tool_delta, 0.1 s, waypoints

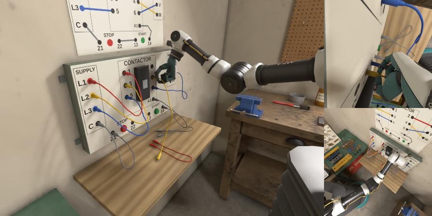R -36 226 858, -83 45 -33, 34 88 33, 0, tips 16 39 105, 20 56 107, 7 45 63, -10 42 57, -22 41 51. Base. Camera 549, -1 41 91, 100 2 0

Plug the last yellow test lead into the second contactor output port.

R505497502500500499500t503511495i501489495m500500500r500501499l500500500 B500500500
